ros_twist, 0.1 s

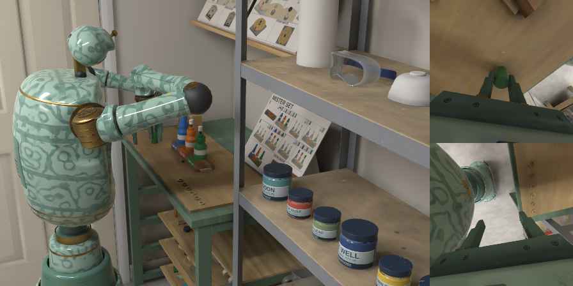R 267 -70 234, 1 -2 -100, 100 2 1, 74. L 424 473 47, 0 -1 -100, -84 -54 0, 29. Base. Camera -136 -1805 873, 33 88 -35, 94 -35 0

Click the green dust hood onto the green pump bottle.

right_twist: {linear: {x: 0.000, y: 0.000, z: 0.000}, angular: {x: 0.00, y: 0.00, z: 0.00}}
right_gripper: {position: 0.074}
left_twist: {linear: {x: -0.002, y: -0.024, z: 0.072}, angular: {x: 0.00, y: 0.00, z: 0.00}}
left_gripper: {position: 0.021}
cmd_vel: {linear: {x: 0.000, y: 0.000}, angular: {z: 0.00}}
